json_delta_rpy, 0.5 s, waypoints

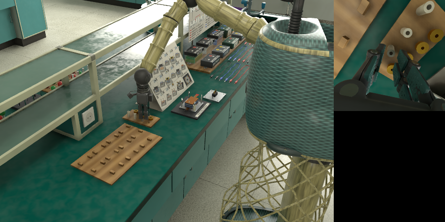R 721 -148 884, 0 0 -100, 5 -100 0, 27. Base. Camera 233 1411 1934, 19 -82 -53, -97 -22 0

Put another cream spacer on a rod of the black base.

{"arm": {"position": {"x": 0.3, "y": 0.5, "z": -6.2}, "rotation": {"roll": 0.0, "pitch": -0.1, "yaw": 0.5}, "grip": 0.08}}
